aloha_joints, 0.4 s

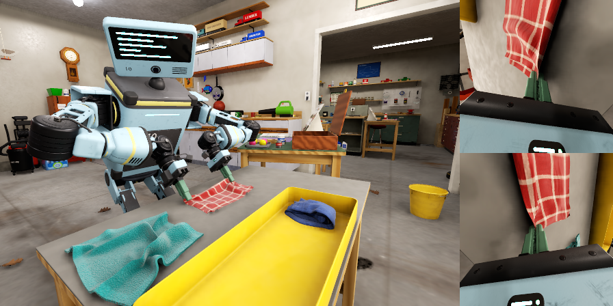R joints 112 36 -105 130 29 -82 7, 477 -110 18, 61 6 -79, 79 8 61, 2. L joints 101 38 -96 133 25 -96 11, 457 135 18, 62 5 -78, -78 -7 -62, 2. Torso joints 294. Base. Camera 1068 -535 302, -66 73 -18, 74 67 -2
[1.756, 0.661, -1.672, 2.329, 0.433, -1.672, 0.186, 0.02, 1.947, 0.632, -1.833, 2.264, 0.514, -1.438, 0.126, 0.02, 0.294, 0.000, 0.000, 0.000]

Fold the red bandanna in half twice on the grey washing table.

[1.756, 0.656, -1.667, 2.327, 0.446, -1.685, 0.188, 0.16, 1.951, 0.632, -1.831, 2.263, 0.527, -1.442, 0.119, 0.16, 0.294, 0.000, 0.000, 0.000]
